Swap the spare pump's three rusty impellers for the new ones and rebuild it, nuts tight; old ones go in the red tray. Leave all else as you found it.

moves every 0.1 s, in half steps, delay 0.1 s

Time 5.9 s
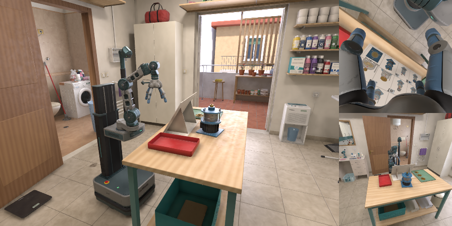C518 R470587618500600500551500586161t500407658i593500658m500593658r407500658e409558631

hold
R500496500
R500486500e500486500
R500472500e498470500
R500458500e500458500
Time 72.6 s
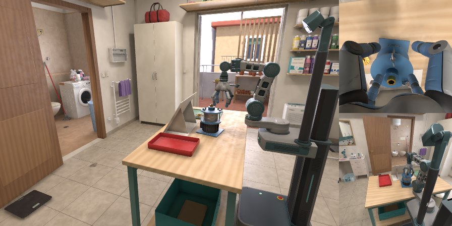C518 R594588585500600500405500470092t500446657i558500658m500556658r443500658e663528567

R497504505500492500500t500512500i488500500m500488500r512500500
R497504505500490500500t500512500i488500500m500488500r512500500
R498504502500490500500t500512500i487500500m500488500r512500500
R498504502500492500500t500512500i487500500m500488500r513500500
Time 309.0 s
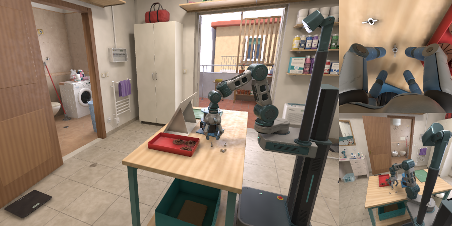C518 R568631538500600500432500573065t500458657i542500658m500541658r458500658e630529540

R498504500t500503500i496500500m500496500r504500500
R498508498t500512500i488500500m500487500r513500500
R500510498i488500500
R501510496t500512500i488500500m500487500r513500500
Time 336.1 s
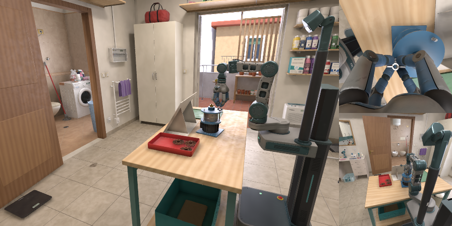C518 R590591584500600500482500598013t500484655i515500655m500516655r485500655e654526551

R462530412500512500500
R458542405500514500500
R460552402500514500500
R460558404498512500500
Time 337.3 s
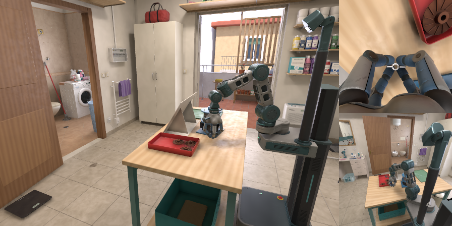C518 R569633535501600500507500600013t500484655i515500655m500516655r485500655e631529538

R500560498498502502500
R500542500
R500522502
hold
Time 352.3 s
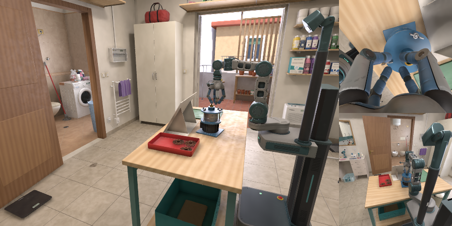C518 R585586588499600500501500600030t500476658i525500658m500524657r475500658e647525555

R536500498500462498500
R514502499500480498500
hold
R500500500
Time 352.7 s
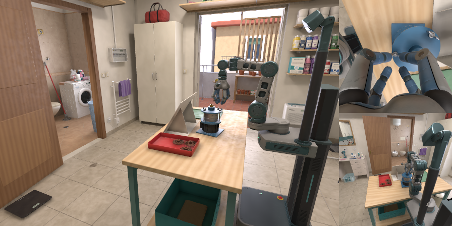C518 R591586587499600500479500598030t500476658i525500658m500524657r475500658e654526552

hold
Rt500502500m500500501
Rt500512500i499500503m500500504r502500503
Rt500534495i502500508m500500508r495500508
Rt500547486i505500510m500502509r500500509
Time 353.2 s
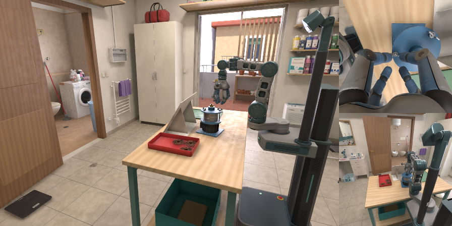C518 R591586587500600500479500598027t500479658i525500658m500525658r475500658e654526552

Rt500542483i500500507m500499506r500500506
Rm500498502r504500502
Rm500498500r505500500
Rt500507495i497500499m500496500r501500500
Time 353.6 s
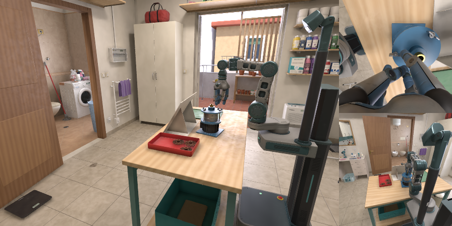C518 R591586587500600500479500598000t500521648i528500668m500531668r474500667e654526552

Rt500499500i494500494m500485493r506500495
Rt500489505i494500481m500488481r504500482
Rt500485507i496500464m500489463r506500465
Rt500483507i499500465m500491460r499500466
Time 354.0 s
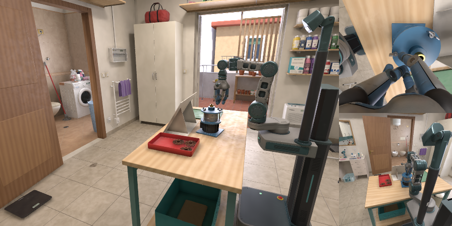C518 R591586587500600500479500598000t500519649i520500663m500528665r481500662e654526552

Rt500487506i503500476m500495469
Rt500495501m500498483
Rt500494502i504500497m500502494r496500497
Rt500495502i502500496m500500497r498500496
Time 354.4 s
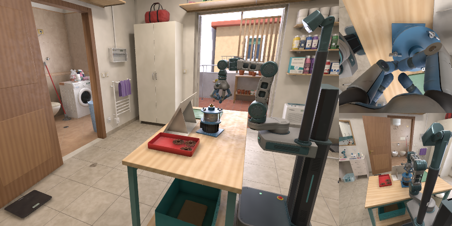C518 R591586587500600500479500598000t500504655i520500629m500521627r480500629e654526552

R497508497t500496502i500500496r500500496
R493520487t500499501
R491530479
R491534479t500501500i500500499r500500499
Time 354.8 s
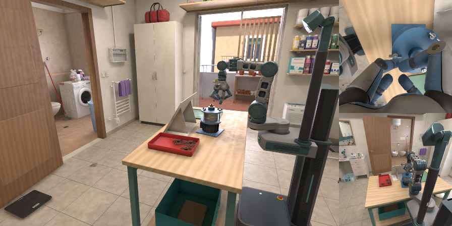C518 R590589586500600500479500598004t500499658i521500625m500521625r479500625e654526552

R495536485
R497536495
R494530508
R481516527
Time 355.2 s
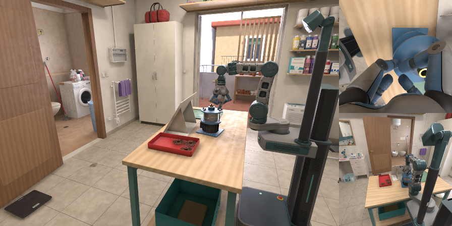C518 R589596583500600500479500598003t500500657i521500625m500521625r479500624e653526551

R484504540
R510500545
R538498532
R553498509
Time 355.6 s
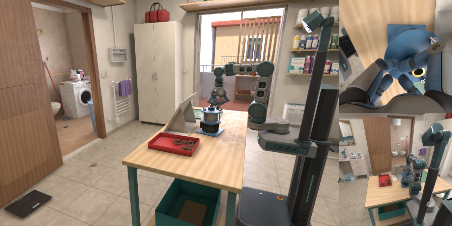C518 R588598590500600500479500598005t500498658i521500625m500521625r479500624e650525555

R551500480t500502499
R530502452t500498501
R498502447t500497502
R468502458
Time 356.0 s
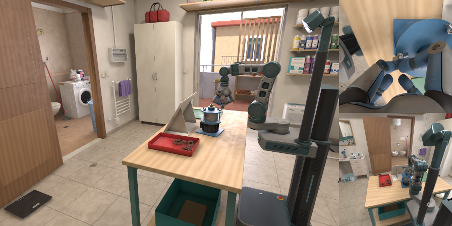C518 R596597588499600500480500598000t500504655i521500625m500521625r479500624e658527550

R451502484500500498500t500495503
R450502515t500496503
R466500540t500498501
R495500552
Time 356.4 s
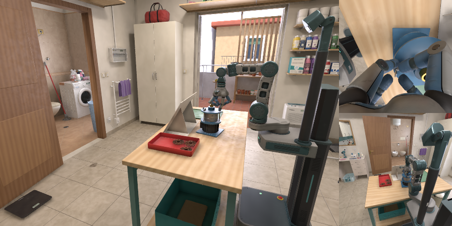C518 R588598584501600500480500598005t500498659i521500625m500521625r479500624e652526552

R525500546t500501500
R548500524t500503498
R558502495t500504498
R549502464t500501499
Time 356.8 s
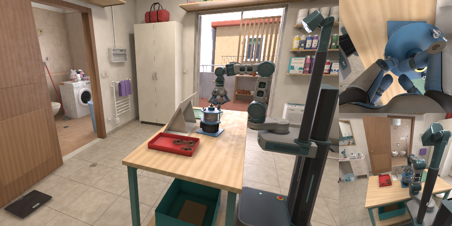C518 R590598592499600500479500598004t500499659i521500625m500521625r479500624e652526554

R517502447t500498501
R484502448
R460502468t500496502
R448502497
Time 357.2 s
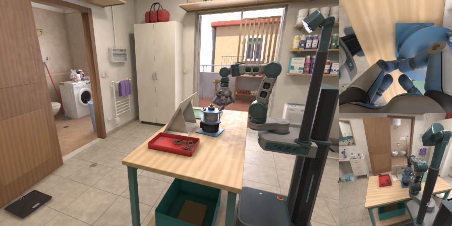C518 R595598584500600500480500598000t500503656i521500625m500521625r479500624e658526549

R457502526
R482502549
R511500551
R539500536t500503499
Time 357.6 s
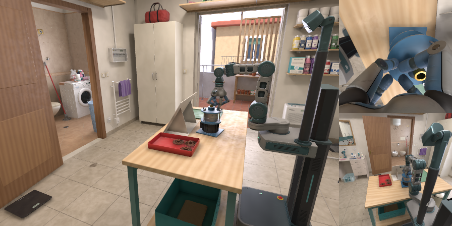C518 R587598587501600500479500598006t500497659i521500625m500521625r479500624e650525554

R552500511t500504498
R555500479t500504498e538506461
R535502453
R499502443t500497501
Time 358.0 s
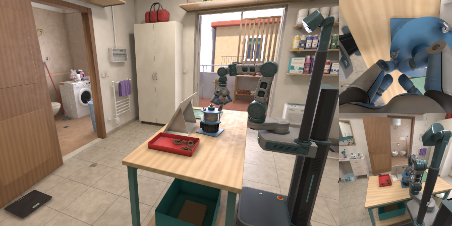C518 R595598591499600500480500598000t500503656i521500625m500521625r479500624e655526551

R470504458t500495503
R451502484
R453502511t500496503
R473502537t500498501
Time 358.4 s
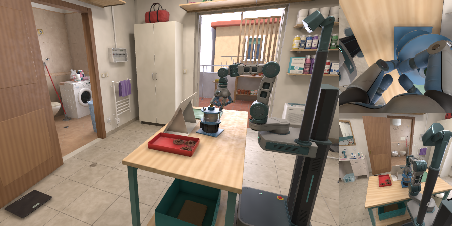C518 R591598583500600500480500598003t500500658i521500625m500521625r479500624e654526550

R495500542
R502500526
Rt500503498
Rt500505497
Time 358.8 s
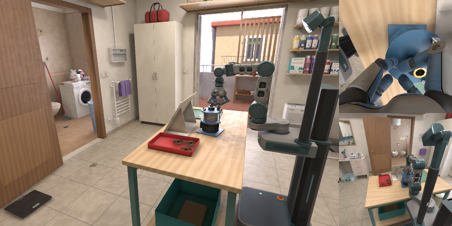C518 R587598589500600500479500598008t500495660i521500625m500521625r479500624e650525554

Rt500506497
R502490502500502500500t500506497
R502466502500504500500t500507497
R492450502500520500500t500506497
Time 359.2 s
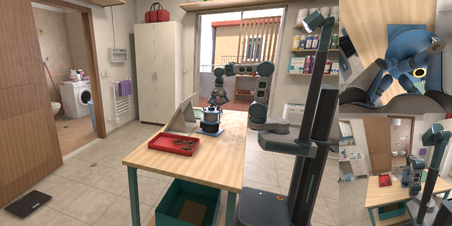C518 R587598589500600500480500598006t500497659i521500625m500521625r479500624e650525554

R474450504500550500500
R448466504500562500500t500499500
R423482505500552500500t500498501
R417502506500538500500
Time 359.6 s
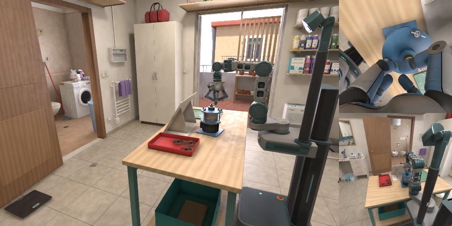C518 R581588590500600500509500600000t500503656i521500625m500521625r479500624e645525556

R434526507500528500500
R460540503500518500500
R484546502500508502500t500499500
R498540490
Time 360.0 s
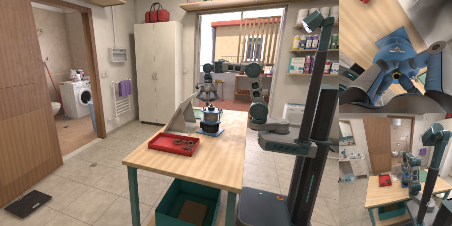C518 R568592591501600500530500595002t500501657i521500625m500521625r479500624e633527561

R501520469
R490504457
R466500467t500500501
R449502493500500500500t500499501
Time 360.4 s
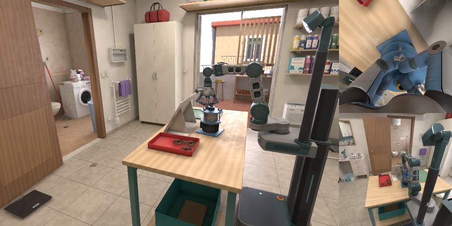C518 R567597586500600500531500595001t500502656i521500625m500521625r479500624e633527558

R452502525t500498501
R475502545t500498501
R506500552
R532500542
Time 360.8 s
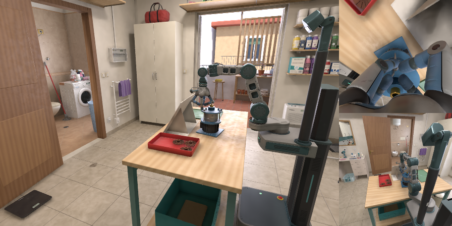C518 R558598588501600500531500595004t500498658i521500625m500521625r479500624e625530562

R551500517t500503499
R552500486t500505498
R539500456t500504498
R510502444
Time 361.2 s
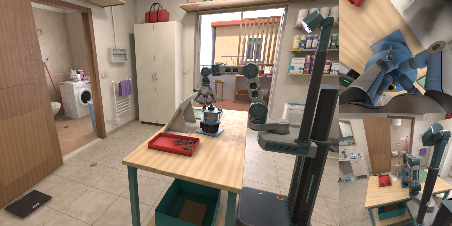C518 R567597592499600500532500595000t500503656i521500625m500521625r479500624e633527560

R475504452
R455504475t500496502
R450502505t500495503
R462500531t500495503
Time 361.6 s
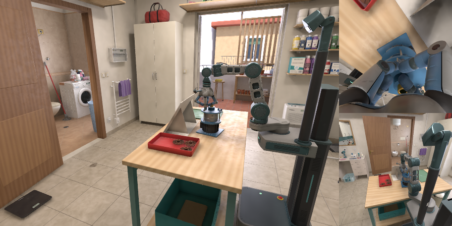C518 R563598584500600500531500595000t500504656i521500625m500521625r479500624e630528559

R487502552t500497502
R519502549t500499500
R544500531
R554500502
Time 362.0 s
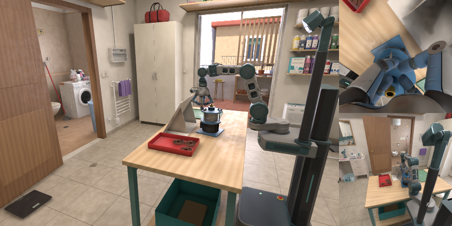C518 R560598592500600500531500595007t500496660i521500625m500521625r479500624e626530564

R551502470t500505498
R529500448t500502499
R493502442
R465504461
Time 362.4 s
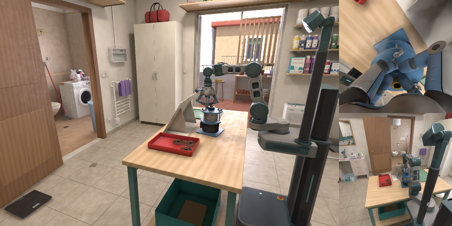C518 R567598588499600500532500595000t500504656i521500625m500521625r479500624e633527559

R449504491t500495503
R453502519t500495503
R473502543t500496502
R504500552
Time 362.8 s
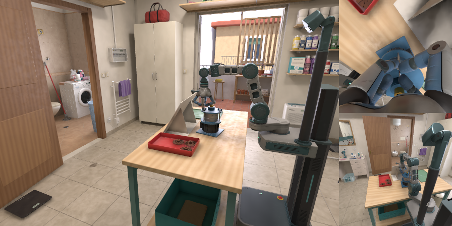C518 R559598586501600500531500595004t500499658i521500625m500521625r479500624e627529561

R534500542t500501499
R551500515t500504498
R554500486
R540500460t500504498
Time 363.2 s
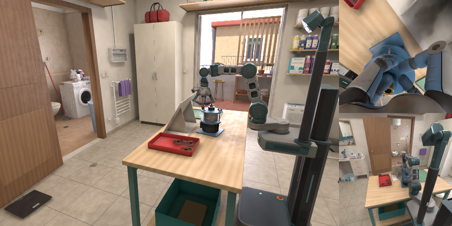C518 R564598594499600500531500595004t500499658i521500625m500521625r479500624e631528562

R507502447
R484504456
R486504476
Rt500495503
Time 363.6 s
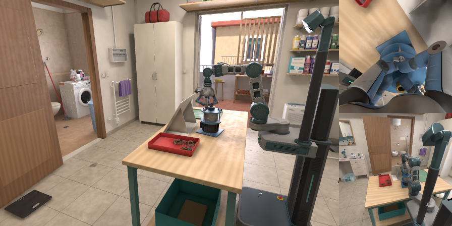C518 R566598586500600500532500595000t500505655i521500625m500521625r479500624e633527559

Rt500494503
Rt500494504
Rt500493504
R499484496500500500500
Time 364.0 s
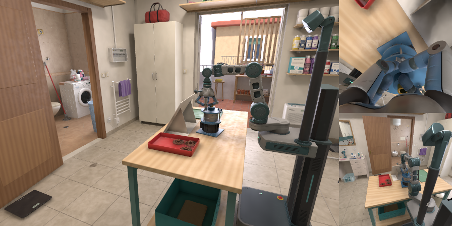C518 R566598585500600500531500595001t500501657i521500625m500521625r479500624e632527559

R500462498500502500500t500495502
R502454510500510500500
R508460527500518500500t500501499
R516474552500522500500t500503498
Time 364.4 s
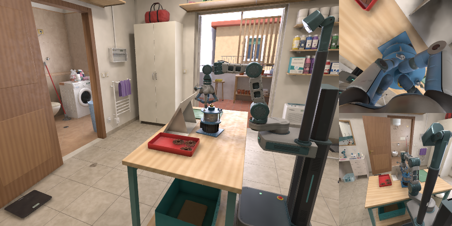C518 R566592586500600500534500594007t500496659i521500625m500521625r479500624e633527559

R523490573500522500500t500504498
R528504588500526498500
R528514590498532498500
R523518577500540500500
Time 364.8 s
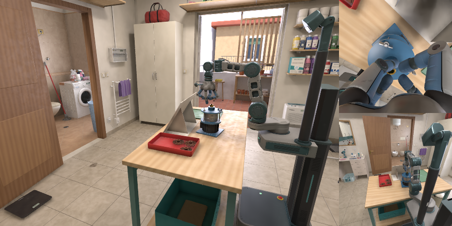C518 R570589600500600500550500587003t500500657i521500625m500521625r479500624e633527565

R519518555500548502500
R511526530500538500500
R505536511500518500500
R506530517
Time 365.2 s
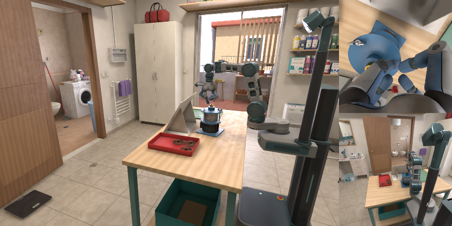C518 R574595613500600499574500567002t500500657i521500625m500521625r479500624e632528570

R517512531
R535502527
R548500504
R543500472e528492459
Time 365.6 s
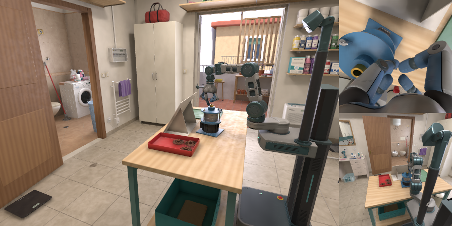C518 R577598617500600499575501567004t500499658i521500625m500521625r479500624e633528571

R526500451
R494500444
R464502457t500497502
R448502487t500496503
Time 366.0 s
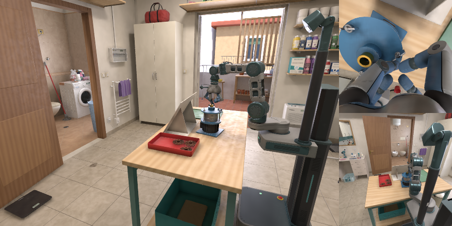C518 R583597610499600500575501566000t500503655i521500625m500521625r479500624e638526564

R448502516t500495503
R472502541
R500502555t500497501
R530500544
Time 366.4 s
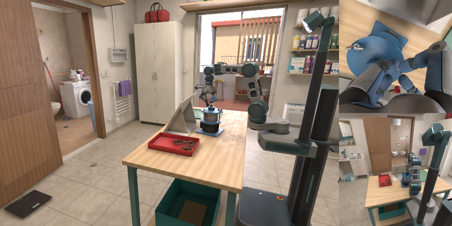C518 R573598613501600500574500567005t500497659i521500625m500521625r479500624e630529570

R550500522t500502499
R551500489
R540500460t500505498
R514502442t500504498
